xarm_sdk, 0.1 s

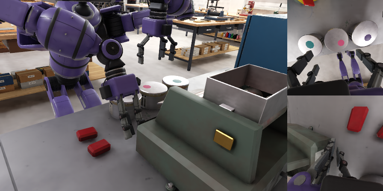R 703 -128 50, 53 0 -85, -85 0 -53, 12. L 521 113 182, 0 0 -100, 0 -100 0, 128. Camera 1121 -457 429, -68 59 -44, 63 77 6
right.set_servo_cartesian([703.3, -128.1, 50.3, -148.1, -0.1, -90.2])
right.set_gripper_position(80)
left.set_servo_cartesian([521.1, 112.6, 182.5, -180.0, 0.0, 0.1])
left.set_gripper_position(850)

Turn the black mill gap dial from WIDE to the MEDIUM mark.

right.set_servo_cartesian([703.8, -123.2, 47.3, -148.1, -0.1, -90.2])
right.set_gripper_position(81)
left.set_servo_cartesian([521.2, 112.6, 182.4, -180.0, 0.0, 0.1])
